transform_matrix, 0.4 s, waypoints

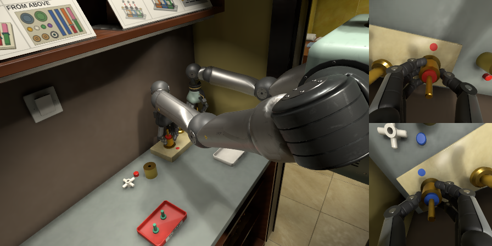R 717 -216 71, 0 -1 -100, 33 94 -1, 34, tips 0 -24 145, 23 17 145, 0 27 147, -23 17 145. L 695 17 70, -1 0 -100, -22 97 0, 34, tips 0 24 144, 23 -16 145, 0 -27 147, -23 -17 145. Base. Camera 13 564 664, 62 -60 -51, -73 -68 -9
right matrix: -0.944 0.329 -0.002 0.717 0.329 0.944 -0.013 -0.216 -0.002 -0.013 -1.000 0.071; gripper: 0.034; thumb: 0.000 -0.024 0.145; index: 0.023 0.017 0.145; middle: 0.000 0.027 0.147; ring: -0.023 0.017 0.145
left matrix: -0.974 -0.224 -0.011 0.695 -0.224 0.975 0.000 0.017 0.011 0.002 -1.000 0.070; gripper: 0.034; thumb: 0.000 0.024 0.144; index: 0.023 -0.016 0.145; middle: 0.000 -0.027 0.147; ring: -0.023 -0.017 0.145
base: 0.000 0.000 0.000

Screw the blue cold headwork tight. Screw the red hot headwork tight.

right matrix: -0.412 0.911 -0.007 0.716 0.911 0.411 -0.018 -0.214 -0.013 -0.013 -1.000 0.071; gripper: 0.020; thumb: 0.000 -0.011 0.140; index: 0.023 0.015 0.144; middle: 0.000 0.013 0.144; ring: -0.023 0.016 0.144
left matrix: -0.829 0.558 -0.011 0.697 0.558 0.830 0.000 0.018 0.009 -0.006 -1.000 0.070; gripper: 0.019; thumb: 0.000 0.011 0.140; index: 0.023 -0.014 0.144; middle: 0.000 -0.012 0.143; ring: -0.023 -0.014 0.144
